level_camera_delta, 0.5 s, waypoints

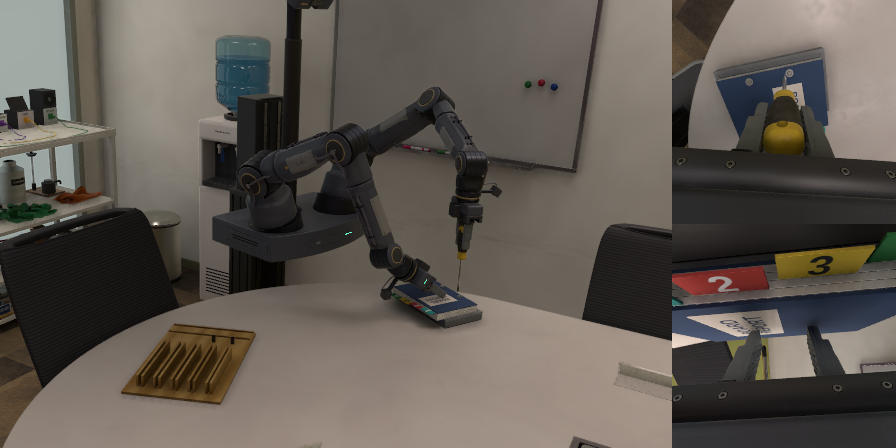R 319 774 1861, 69 58 43, -52 0 85, 46. L 383 631 1867, 0 100 0, 25 0 -97, 31. Base. Camera 836, 2 30 95, 100 -5 0

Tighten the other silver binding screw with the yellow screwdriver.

R500504499500500500500 L490500516500369501469 B500500500
